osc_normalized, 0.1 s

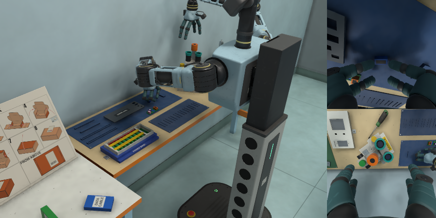R 511 -257 317, 0 0 -100, 0 100 0, 112, tips 19 -66 131, 19 66 131, -19 66 131, -19 -66 131. L 511 39 4, -16 -6 -99, 36 -93 0, 23, tips 18 20 109, 19 -20 109, -19 -20 109, -19 20 109. Base. Camera -564 1216 901, 56 -66 -51, -75 -66 3

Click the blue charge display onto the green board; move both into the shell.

[0.000, 0.000, 0.000, 0.000, 0.000, 0.000, -1.00, 0.000, 0.000, 0.000, 0.000, 0.000, 0.000, 0.000, 0.000, 0.000, 0.000, 0.000, 0.000, 0.000, 0.000, 0.000, 0.000, 0.000, 0.000, 0.70, 0.000, -0.035, 0.001, 0.000, 0.029, 0.001, 0.000, 0.028, 0.001, 0.000, -0.027, 0.001, 0.000, 0.000, 0.000]
